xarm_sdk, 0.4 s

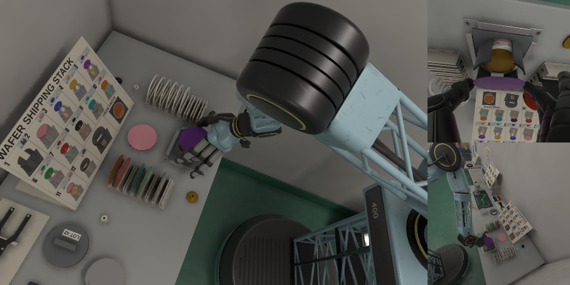R 568 -307 101, 55 -10 -83, 17 99 -1, 97, tips 0 -61 176, 30 114 165, 0 59 178, -30 92 177. Camera 640 159 1008, -13 -45 -88, -98 -9 19
arm.set_servo_cartesian([567.9, -306.6, 100.5, -179.4, 34.3, 170.6])
arm.set_gripper_position(539)
arm.move_thumb(0.0, -60.7, 175.7)
arm.move_index(30.3, 114.5, 165.0)
arm.move_middle(0.0, 59.1, 177.8)
arm.move_ring(-30.3, 91.7, 177.3)

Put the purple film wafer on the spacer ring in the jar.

arm.set_servo_cartesian([568.2, -307.1, 80.6, -179.4, 34.3, 170.6])
arm.set_gripper_position(456)
arm.move_thumb(0.0, -58.5, 175.9)
arm.move_index(30.3, 114.3, 165.1)
arm.move_middle(0.0, 56.7, 177.9)
arm.move_ring(-30.3, 91.8, 177.2)
